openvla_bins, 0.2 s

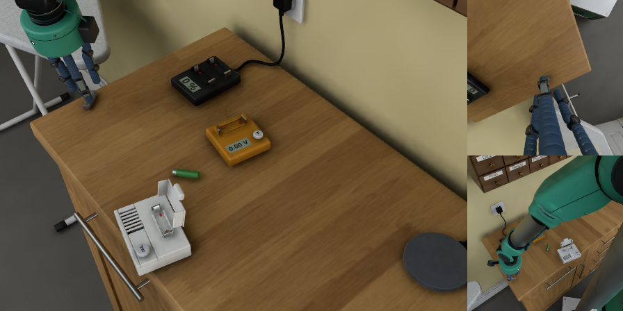R -294 -137 1130, 9 53 85, -64 68 -36, 40. Camera 791, -3 -67 -74

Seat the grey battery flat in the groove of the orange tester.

129 130 135 116 125 131 80
